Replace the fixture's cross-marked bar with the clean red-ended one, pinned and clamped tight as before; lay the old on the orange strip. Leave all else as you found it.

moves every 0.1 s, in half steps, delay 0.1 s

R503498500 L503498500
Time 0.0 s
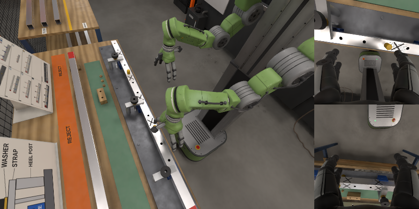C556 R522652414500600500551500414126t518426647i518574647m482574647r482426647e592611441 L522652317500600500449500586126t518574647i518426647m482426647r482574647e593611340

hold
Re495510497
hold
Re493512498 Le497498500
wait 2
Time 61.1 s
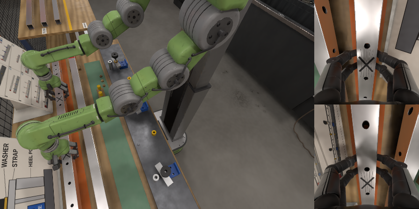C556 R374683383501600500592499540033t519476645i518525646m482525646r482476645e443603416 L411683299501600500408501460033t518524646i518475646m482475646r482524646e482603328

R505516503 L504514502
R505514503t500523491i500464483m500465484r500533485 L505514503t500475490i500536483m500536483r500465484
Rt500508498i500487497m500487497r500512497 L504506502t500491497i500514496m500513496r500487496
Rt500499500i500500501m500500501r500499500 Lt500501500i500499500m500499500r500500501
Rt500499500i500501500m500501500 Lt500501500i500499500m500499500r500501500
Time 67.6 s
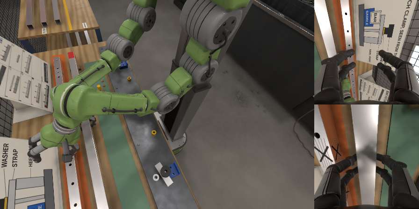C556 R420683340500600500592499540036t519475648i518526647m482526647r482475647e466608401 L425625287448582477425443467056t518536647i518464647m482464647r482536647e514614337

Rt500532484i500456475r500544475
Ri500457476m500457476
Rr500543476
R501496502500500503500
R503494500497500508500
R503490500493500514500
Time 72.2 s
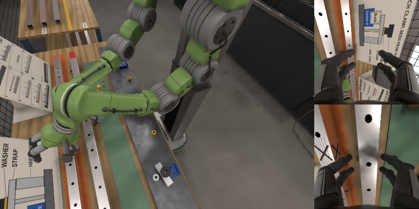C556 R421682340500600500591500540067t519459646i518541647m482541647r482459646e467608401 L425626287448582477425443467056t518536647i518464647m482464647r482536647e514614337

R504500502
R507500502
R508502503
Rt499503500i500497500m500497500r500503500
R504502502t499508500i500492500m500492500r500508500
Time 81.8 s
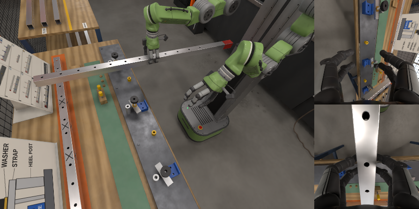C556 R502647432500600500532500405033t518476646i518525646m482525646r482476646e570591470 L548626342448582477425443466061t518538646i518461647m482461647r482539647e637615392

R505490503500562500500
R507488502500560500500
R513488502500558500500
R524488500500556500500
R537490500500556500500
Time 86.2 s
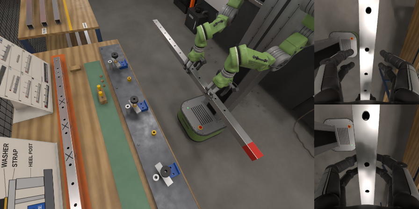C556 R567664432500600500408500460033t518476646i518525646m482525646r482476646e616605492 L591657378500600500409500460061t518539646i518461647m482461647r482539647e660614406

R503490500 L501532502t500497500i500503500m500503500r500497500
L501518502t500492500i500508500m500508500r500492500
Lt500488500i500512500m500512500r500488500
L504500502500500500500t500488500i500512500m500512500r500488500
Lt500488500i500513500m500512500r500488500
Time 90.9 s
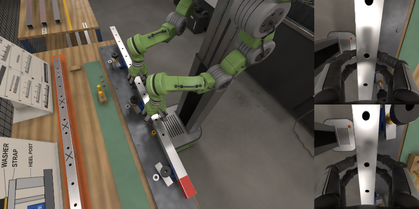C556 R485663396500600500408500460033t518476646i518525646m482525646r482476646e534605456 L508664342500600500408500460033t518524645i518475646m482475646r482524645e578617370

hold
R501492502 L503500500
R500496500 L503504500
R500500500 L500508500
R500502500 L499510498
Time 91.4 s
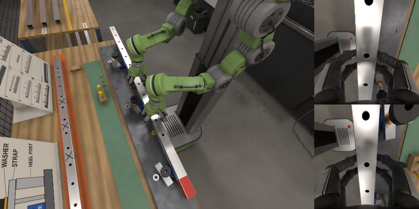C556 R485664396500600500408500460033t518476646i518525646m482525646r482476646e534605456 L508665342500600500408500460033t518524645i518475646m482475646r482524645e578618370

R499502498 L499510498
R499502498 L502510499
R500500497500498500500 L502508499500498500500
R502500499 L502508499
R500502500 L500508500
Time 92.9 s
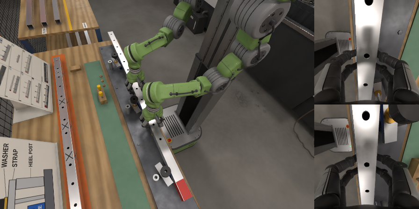C556 R482672394500600500409500459033t518476646i518525646m482525646r482476646e532608453 L505673340501600500409501459033t518524645i518475646m482475646r482524645e576620369

R500496500 L500504500
R501498502 L501506502
R501500502 L501508502
R501502502 L501510502
R501502502 L501510502
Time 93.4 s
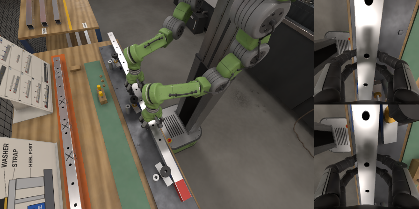C556 R482674393500600500409500459033t518476646i518525646m482525646r482476646e531609453 L505675339501600500409501459033t518524645i518475646m482475646r482524645e575621369

R503500500 L501508502
R503498500 L501506502
L503504500
hold
hold
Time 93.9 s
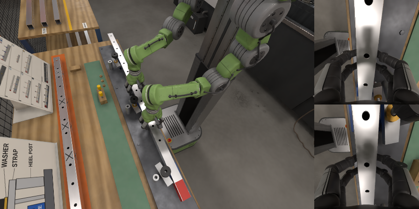C556 R482676393500600500409500459033t518476646i518525646m482525646r482476646e531609453 L505677340500600500409500459033t518524645i518475646m482475646r482524645e575621369

R503504500t500519493i500471488m500471488r500527489
R503502500t500503499i500495499m500495499r500505499
Rt500499500i500501500m500501500r500499500
Rt500499500i500501500m500501500r500499500
Rt500499500i500501500m500501500r500499500
R501498502t500498500i500502500m500502500r500499500 L503504497
R501480502t500492500i500507500m500508500r500493500 L508504485
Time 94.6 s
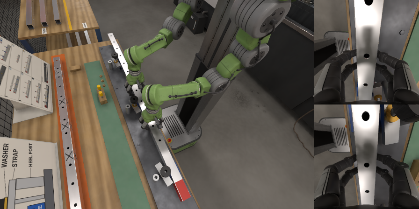C556 R482676393500600500409500459038t518473646i518528646m482527647r482473646e531609452 L505677340500600500409500459033t518524645i518475646m482475646r482524645e575621369

R501456502500498500500t500491500i500509500m500510500r500491500 L516504470
R496438501500496500500i500507500m500507500 L520504459
R483434499500492500500t500503500i500497500m500496500r500503500 L522504455
R452454500500478500500t500511501i500488500m500488500r500511501 L523504453
R425480502503464500500t500511501m500488500 L523504453
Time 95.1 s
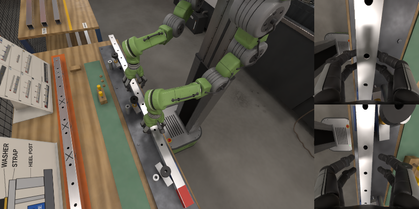C556 R480664394500600499410499456054t518465646i518535646m482535647r482466646e530605452 L508677333500600501409500459033t518524645i518475646m482475646r482524645e575621369

R408496504503458500500t500503500i500495500m500495499r500505500 L523504456
R405504503500456500500t500514495i500480493m500479493r500521493 L521504458
R405508503498454501500t500503500i500497500m500497500r500503500 L520504459
R406508505500454503500t500510497i500487496m500487496r500514496 L520504462
R406506505500454503500t500496502i500507503m500507503r500493503 L516504470
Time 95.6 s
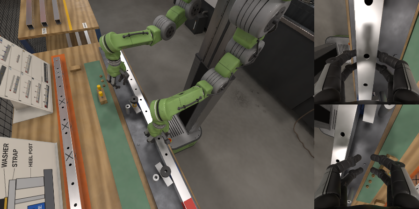C556 R456663395501600499433500425017t518482644i518515643m482515643r482485644e516605443 L513677322500600501409500459033t518524645i518475646m482475646r482524645e574621367

R405506503500456503500 L513504478
R406508502500456503500 L510504484
R412506502500458503500t500498501e432492477 L509504486e499498498
R429504504500466503500 L508504491
R449502502500474503500
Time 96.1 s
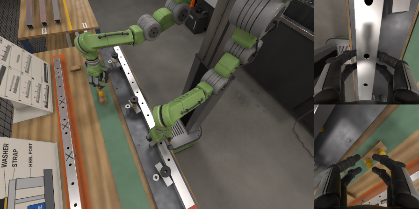C556 R430665396501600500469500405027t518478646i518522646m482521646r482479647e496602435 L515677317500600501409500459033t518524645i518475646m482475646r482524645e573620366

R474500501500486503500
hold
hold
hold
hold
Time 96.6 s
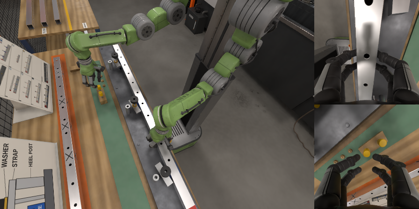C556 R423665397501600500481500402028t518478647i518522646m482521646r482479647e490601434 L515677317500600500409500459033t518524645i518475646m482475646r482524645e573620366

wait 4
R502500496
hold
hold
hold
R502506499 Lt500484494i500524491m500524491r500478492
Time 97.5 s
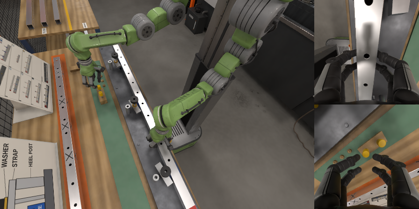C556 R423666396500600500481500402028t518478647i518522646m482521646r482479647e490601434 L515677317500600500409500459033t518524645i518475646m482475646r482524645e573620366

R502514499 L505502496t500499500i500501500m500501500r500499500
R503520500 Lt500501500i500499500m500499500r500501500
R504522499501500502500 Lt500501500i500499500m500499500r500501500
R503520497 Lt500502500i500499500m500499500r500501500
R502516499t500503500i500498500m500498500r500503500 Lt500502500i500499500m500499500r500502500
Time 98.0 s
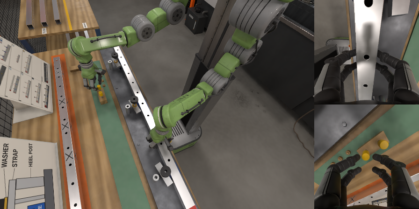C556 R423671396500600500481500402028t518478647i518522646m482521646r482479647e490602434 L515677316500600500409501459038t518527646i518472646m482472646r482526646e573620366

R503510503t500505500i500496500m500496500r500505500 Lt500509500i500492500m500492500r500509500
R503506503t500505500m500496500r500505500 Li500492500r500510500
Rt500505500i500496500m500496500r500505500 Lt500506501r500507501
Rt500505500i500496500m500496500r500505500
Rt500505500i500496500m500496500r500505500
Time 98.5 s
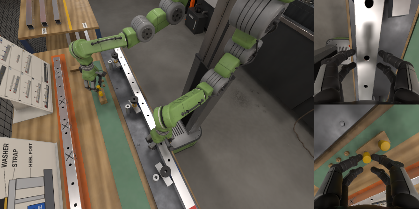C556 R423673396500600500481500402018t518484647i518518646m482517646r482484647e490603433 L515677316500600500409501459055t518536646i518465646m482465646r482536646e573620366

Rt500499500i500501500m500496500r500505500 Lt501500500
Rt500499499m500496500r500505500
Rm500496500r500505500
Rm500495500r500505500
Rm500495500r500505500
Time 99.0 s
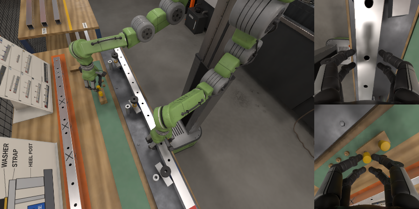C556 R423673396500600500481500402019t518484646i518519646m482511646r482491647e490603433 L515677316500600500409501459055t519536646i518464646m482464646r482536647e573620366

Rm500495500
Rm500495500
Rt500503499i500495499m500495498r500506497
Rt500509497i500487496m500488494r500514493
Rt500514495i500480492m500482490r500520489
Rt500512496i500484494m500484492r500518491
Ri500484494m500484492r500518491
Rt500512495i500483493m500483491
R501498502r500518490
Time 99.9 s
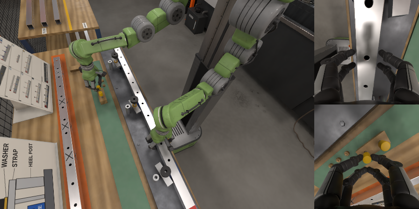C556 R423673396500600501481500402014t518486646i518516646m482506646r482496646e490603434 L515677316500600500409501459055t519536646i518464646m482464646r482536647e573620366

R501496504i500482493r500519490
Rm500482491
R501498502i500482492
Rt500513494i500481492m500481490r500520489
hold
R501494502 L498492513
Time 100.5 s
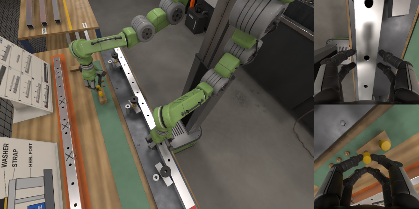C556 R423673396500600500481500402014t518486646i518516646m482506646r482496646e490603434 L515677316500600500409501459055t519536646i518464646m482464646r482536647e573620366

R501490502 L489480530
R501482502 L481466548
R503476503 L474456562
R503470503 L468452570500496500500
R504466502 L464450568500492500500
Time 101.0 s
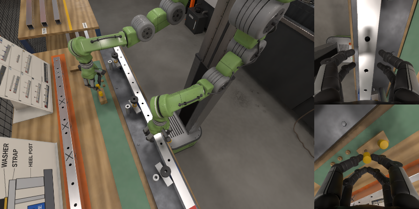C556 R423670396500600500481500402014t518486646i518516646m482506646r482496646e491602434 L511670325500600500409500459055t519536646i518464646m482464646r482536647e575619368

R503460500 L451450553501474502500t500495500i500505500m500505500r500494499
R501452502 L434450531503444500500t500489500i500511500m500511500r500489499
R500444500 L417450517502422499500t500488500i500512500m500511500r500488500
R500440500 L407452512500410500500t500499500i500501500m500501500r500499500
R509444508499500498500 L403460523501406502500t500496499i500507499m500507499r500493499e412474478
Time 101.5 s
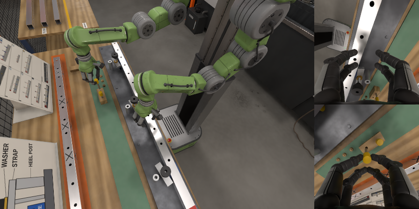C556 R423658396499600500481500402014t518486646i518516646m482506646r482496646e491598434 L495657337501600500431500428037t519526646i518473646m482472646r482527646e564616365

R526452520e517496514 L402472540501408502500t500498500i500502500m500501500r500498500e416476489
R547468539 L404486554500412503500t500496500i500504500m500504500r500496500
R571490557 L408498565498416501500t500499500
R583500568 L407502570500418503500t500494499i500510498m500510498r500490498
R589504571 L407506570500420503500t499500500i500500501m500499500r500500501
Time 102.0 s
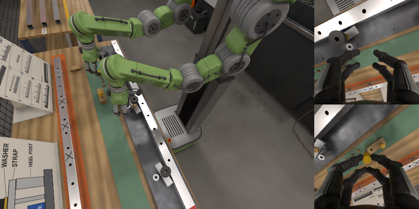C556 R432648404499600499481499402014t518486646i518516646m482506646r482496646e500599440 L468652348501600500509500400030t519523646i518477646m482476646r482523646e540611363

R587504570 L412510566500428503500t500495499i500507499m500506499r500493499
R586506568 L422516560500440503500t500502501i500497501m500497501r500504501
R578506562 L432522556501450504500
R566504551 L441526554501460504500r500504501
R546502534 L444530551501466504500m500499501
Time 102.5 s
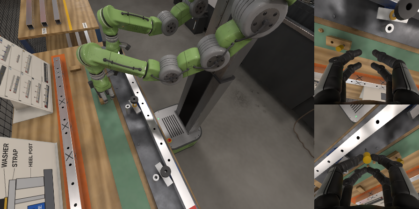C556 R454649422499600499481499402014t518486646i518516646m482506646r482496646e524604454 L445655366502600500566498425025t519521646i518480646m482479646r482520646e520607368

R522502516 L446534550501470504500
L450534546501474504500
L458530540501478504500
L474520528501484504500
L491508511
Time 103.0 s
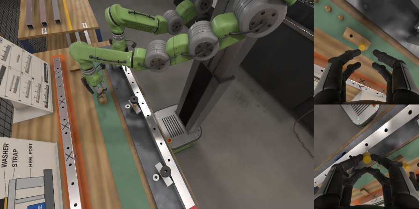C556 R460649426500600500481499402014t518486646i518516646m482506646r482496646e529604457 L431664379502600500584498446027t519522647i518479646m482478647r482522647e507594374

hold
hold
hold
hold
hold
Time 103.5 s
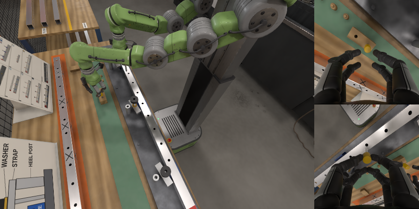C556 R460649426500600500481500402014t518486646i518516646m482506646r482496646e529604457 L429665381500600500586500448027t519522647i518479646m482478647r482522647e506593375

L503498500
hold
R504498499
R506498498
hold
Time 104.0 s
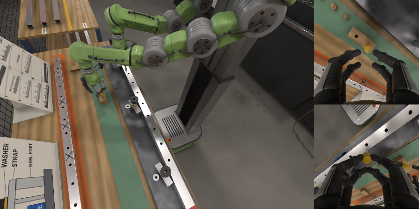C556 R460649426500600500481500402014t518486646i518516646m482506646r482496646e529604457 L429665381500600500586500448027t519522647i518479646m482478647r482522647e506593375

hold
hold
R504500499
R509502498498500501500
R513504499497500503500
R514504498
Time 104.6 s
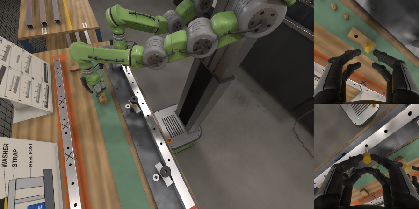C556 R461650426500600499481499402014t518486646i518516646m482506646r482496646e530604457 L429665381500600500586500448027t519522647i518479646m482478647r482522647e506593375

R514504498497500503500
R513504497
R511504498497500503500
R510506499
R507508499
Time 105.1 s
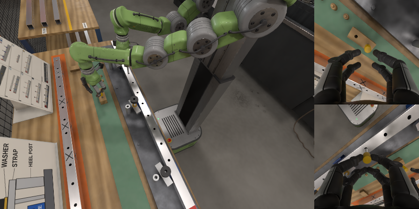C556 R464652426497600496481496402014t518486646i518516646m482506646r482496646e534606459 L429665381500600500586500448027t519522647i518479646m482478647r482522647e506593375

R504508499e499514498 Le497496500
R503508497e499514498
R502510499
R503510500
R503510500
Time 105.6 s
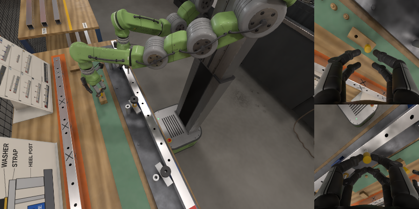C556 R464655425497600496481496402014t518486646i518516646m482506646r482496646e535608459 L429665381500600500586500448027t519522647i518479646m482478647r482522647e506593375

R504510499
R504510499
R503510500
R503510500
R502510499
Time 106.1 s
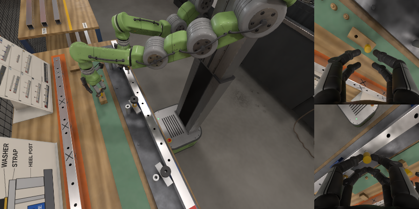C556 R464658426497600496481496402014t518486646i518516646m482506646r482496646e535609459 L429665381500600500586500448027t519522647i518479646m482478647r482522647e506593375

R502508499
R503508500
R503510500
R504510499
R504510499
